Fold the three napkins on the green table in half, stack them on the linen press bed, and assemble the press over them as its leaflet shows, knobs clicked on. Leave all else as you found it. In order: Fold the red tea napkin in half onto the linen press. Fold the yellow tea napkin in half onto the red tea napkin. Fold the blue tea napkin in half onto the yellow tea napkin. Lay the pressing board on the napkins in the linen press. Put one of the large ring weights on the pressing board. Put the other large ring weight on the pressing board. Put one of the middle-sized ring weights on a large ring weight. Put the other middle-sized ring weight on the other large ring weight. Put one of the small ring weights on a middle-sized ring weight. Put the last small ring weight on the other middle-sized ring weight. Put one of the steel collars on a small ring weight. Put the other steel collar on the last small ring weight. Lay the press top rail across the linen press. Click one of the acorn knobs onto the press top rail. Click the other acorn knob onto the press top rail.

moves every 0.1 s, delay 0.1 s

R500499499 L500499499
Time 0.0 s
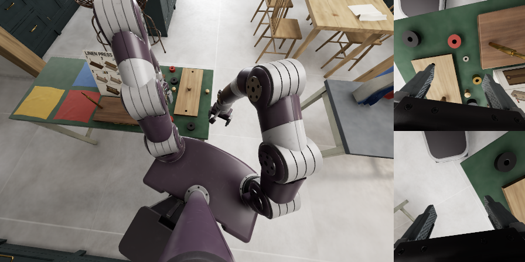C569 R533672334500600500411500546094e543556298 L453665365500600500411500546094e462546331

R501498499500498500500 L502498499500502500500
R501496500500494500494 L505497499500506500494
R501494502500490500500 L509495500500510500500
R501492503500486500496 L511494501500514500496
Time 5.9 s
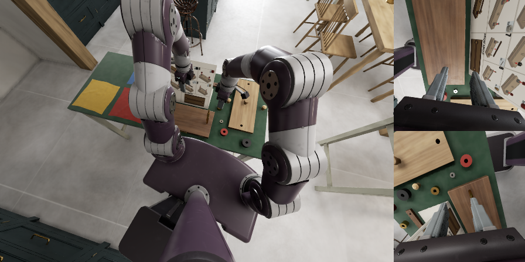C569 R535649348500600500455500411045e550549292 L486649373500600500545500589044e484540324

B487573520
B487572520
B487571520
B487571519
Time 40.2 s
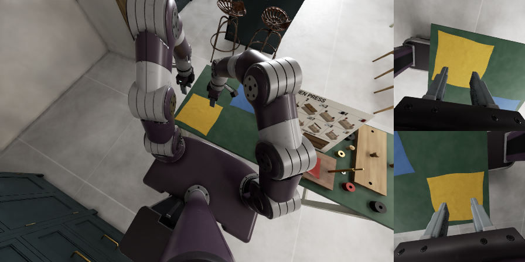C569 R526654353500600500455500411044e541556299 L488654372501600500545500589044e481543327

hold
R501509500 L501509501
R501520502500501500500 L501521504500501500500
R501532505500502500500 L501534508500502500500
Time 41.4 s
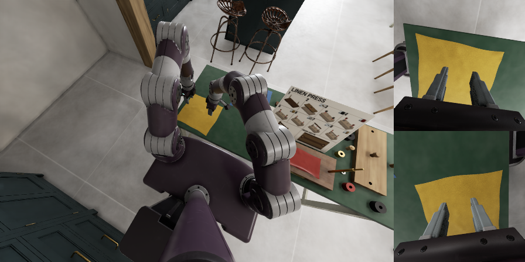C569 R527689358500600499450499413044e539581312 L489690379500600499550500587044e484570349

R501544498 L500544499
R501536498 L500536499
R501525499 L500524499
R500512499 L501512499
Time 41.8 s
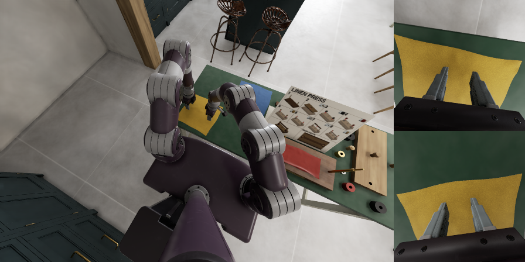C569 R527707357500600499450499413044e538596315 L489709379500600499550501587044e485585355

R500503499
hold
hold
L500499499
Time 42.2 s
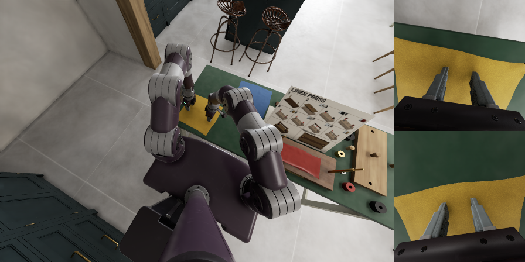C569 R527711358500600500450500413044e538599316 L489712379500600500550500587044e485588356

R501500499 L500500499
R501502499 L500501499
R500502498 L500502499
R500502499 L501502499
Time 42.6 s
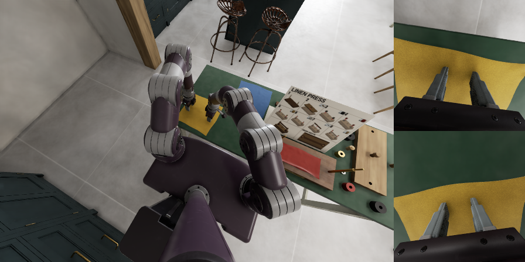C569 R527712358500600500450500413044e538600316 L489712379500600500550500587044e485589356

R500502499 L501501499
R501502499500501500494 L500501499500500500494
R501502498 L500501499
R500502498 L500502498
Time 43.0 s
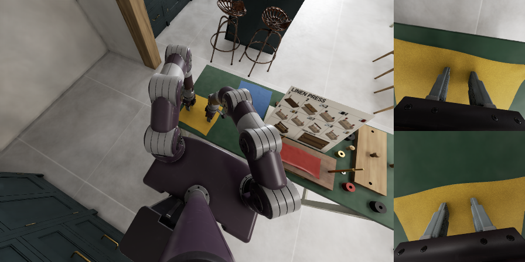C569 R527713358500600500449500414038e538601316 L489714379500600500550500587038e485590356

R500503498 L501502498
R500503498500499500492 L500502498500500500493
L500503499
R501502498500500500495 L501502500500500500494
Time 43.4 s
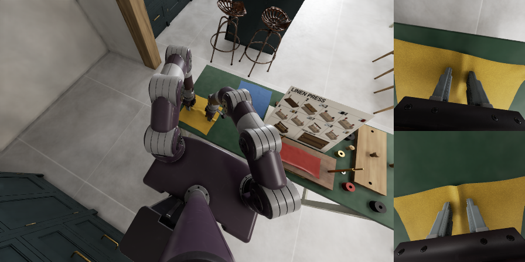C569 R527713358500600500450500413030e538601317 L489714379500600500550500587031e485590357

hold
R501502499500500500493 L500502499501500500493
hold
R501502498500500500494 L500501499500500500494
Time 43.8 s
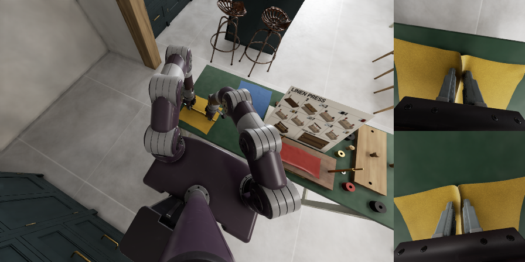C569 R527713358500600500450500414019e538601317 L489714380500600500550500587019e486590357

hold
R500502498499500500493 L501501500500500500493
R501502498499500500493 L501502500501500500494
R501502499500500500500 L501502499501500500495
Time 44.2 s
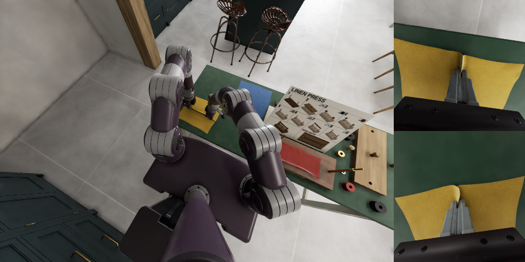C569 R527713358500600500450500414004e538601316 L489714379500600500550500586003e486590357

hold
L500501499
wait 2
R501502498500500500495 L500502498
hold
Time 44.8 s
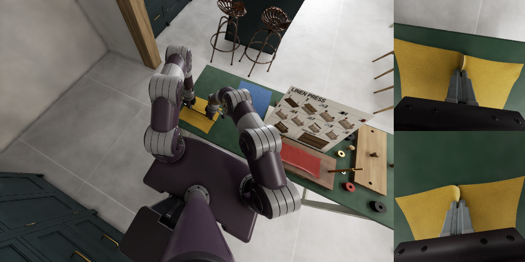C569 R527713358500600500450500414004e538601317 L489714380500600500550500586002e486590357

hold
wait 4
R500497499 L500496499
R500491498 L500490498
R500482499 L500482499
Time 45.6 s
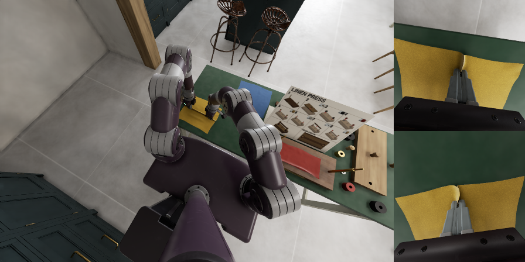C569 R527712358500600500450500414002e538601316 L489713379500600501550499586002e486590356

R501476498 L501476498
R501474498 L501474498
R500475499 L500474499499500500500
R500475500 L500475500
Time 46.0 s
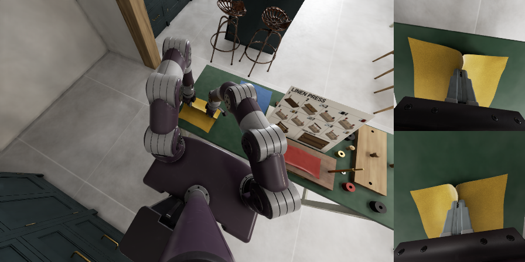C569 R527703358500600500450500414002e538593315 L489704379500600501550499586002e485582354

R500475499 L500475499
R501475499 L501475498
R501475499 L501475498
R500475499 L500475499
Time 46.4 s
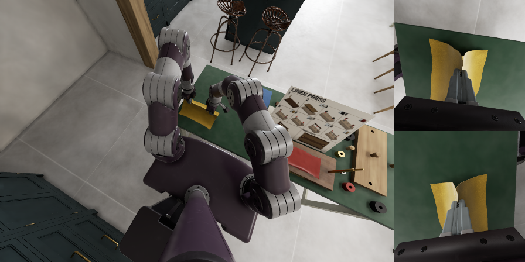C569 R527693358500600500450500414002e539584313 L489693379500600500550500587002e485573351

R500475499 L500475499
R500475498 L500475498
R500475497499500499500 L500475497
R499476495 L498475495
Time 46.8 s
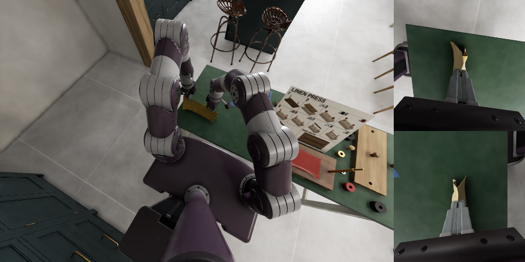C569 R527683358500600500450500414002e539577310 L489683379500600500550500586002e484565346

R497477493 L496477492
R495479489500499500500 L495479488499499500500
R494481487500498500500 L494481485499498500500
R493484485500497500500 L492484482500498501500
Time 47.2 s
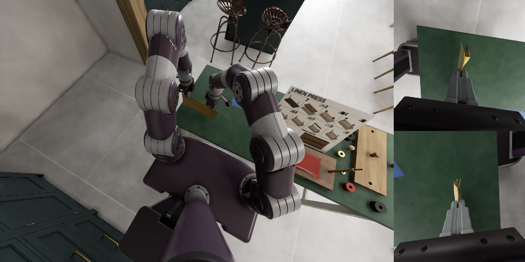C569 R525673355500600500450500413002e539569307 L487674375500600500549500587002e482557341

R493487483 L491487480500498501500
R493489482499498500500 L491489479500498500500
R492490482499498500500 L491490480500498500500
R493492486500498500500 L492492484
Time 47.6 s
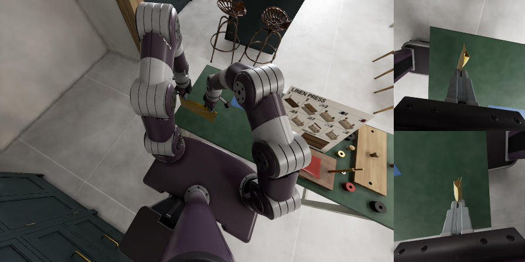C569 R522668348500600500453500412002e538563302 L483669368500600500547499588002e480551335

R496494490 L495494488499499500500
R498496494 L498496493
R500498497
hold
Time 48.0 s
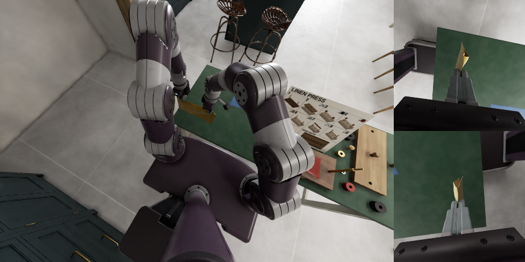C569 R520666345501600500454500411002e537560299 L481667364500600500546500589002e478548332

hold
hold
hold
hold
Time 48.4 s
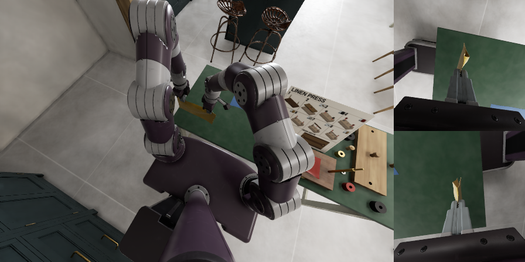C569 R520666345501600500454500411002e537560299 L481667364500600499546500589002e478548332

hold
B500499500
L500499499 B500492500
B500481500
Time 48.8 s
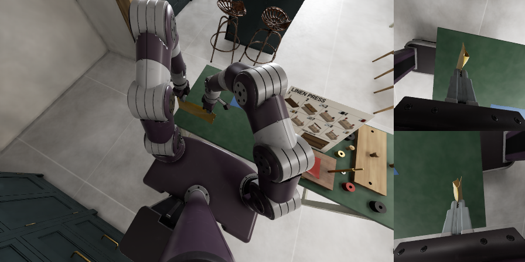C569 R520666345501600500454500411002e537560299 L482667364500600499546500589002e479548331

B499468499
B499457499
B499447499
B499439499
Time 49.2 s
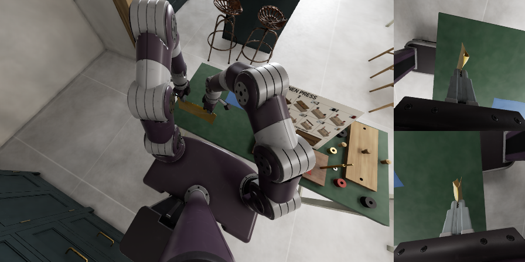C569 R521666344501600500454500411002e536560300 L482667364500600499546500589002e477548332

B498435499
B498432499
B498433498
B499435498
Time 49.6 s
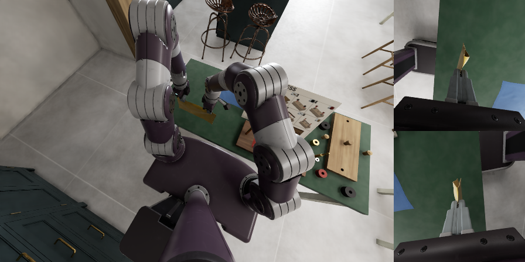C569 R520666345500600500454500411002e534560301 L481667364500600499546500589002e475548333

B499440499
B499448499
B499457499
B499468499
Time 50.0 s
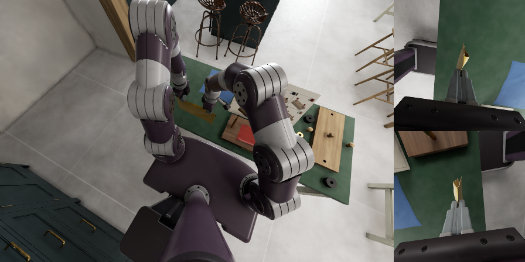C569 R520666345500600500454500411002e533560301 L481667365500600499546501589002e475548333

B499480500
hold
hold
hold
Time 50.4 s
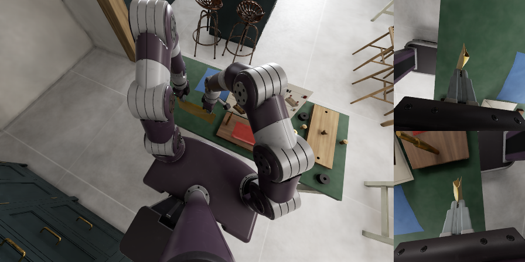C569 R520666345500600500454500411002e535560300 L481667365500600500546500589002e477548332

hold
hold
hold
hold
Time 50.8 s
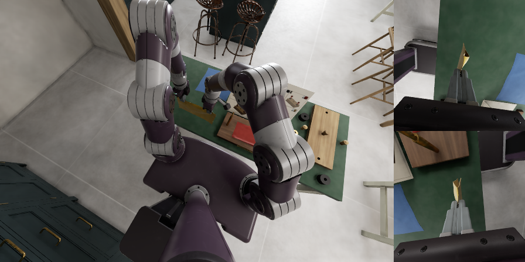C569 R520666345501600500454500411002e537560299 L481667364500600499546500589002e478548332

hold
hold
hold
hold
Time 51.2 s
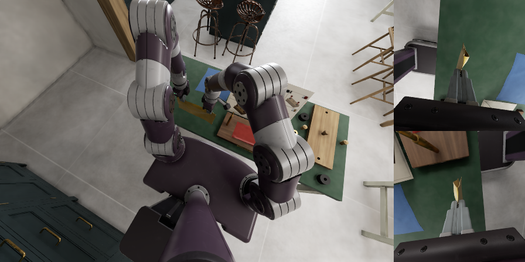C569 R520666345501600500454500411002e537560299 L481667364500600499546500589002e478548332

hold
hold
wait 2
R508499495 L508499495
R517499490 L517499490
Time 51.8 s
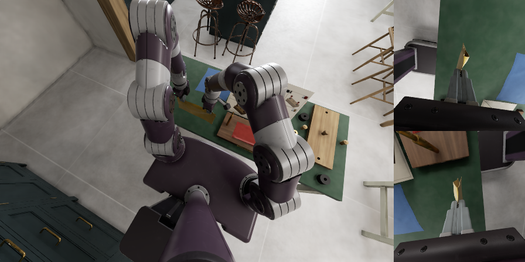C569 R520666345501600500454500411002e537560299 L481667364500600499546500589002e478548332

R527499485 L527499485
R534499483 L534498483
R536498482 L537498482
R536498482 L536499481
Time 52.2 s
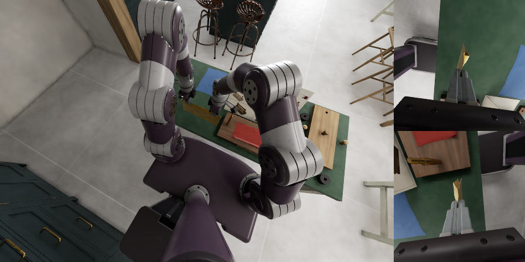C569 R530666340500600500454500411002e542556297 L491667359499600500546501589002e484547329

R535499482 L536499481
R535499481 L536499482
R536499482 L537499482
R536499482 L537499481
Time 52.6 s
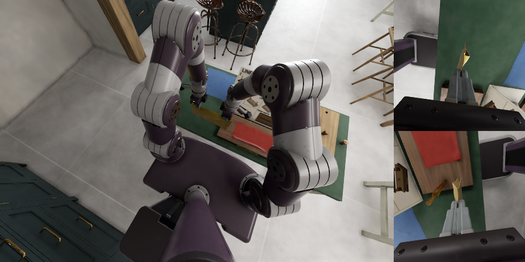C569 R545666333500600500454500411002e550552294 L505667352499600500546501589002e493547325

R536499481 L536498481
R536498482 L536498482
R536499482 L536499482
R535499482500499500500 L536499482
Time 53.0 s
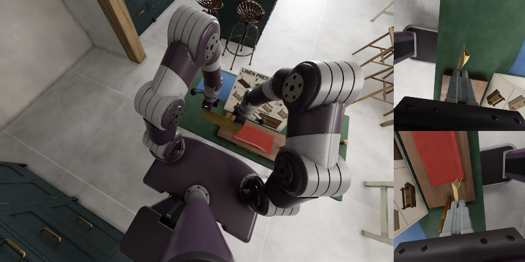C569 R559666326500600500454500411002e558549290 L520667345499600500546500589002e502547320

R535499482 L536499482500499499500
R536499482 L537499481
R535499482 L535499481
R535499482 L535499482
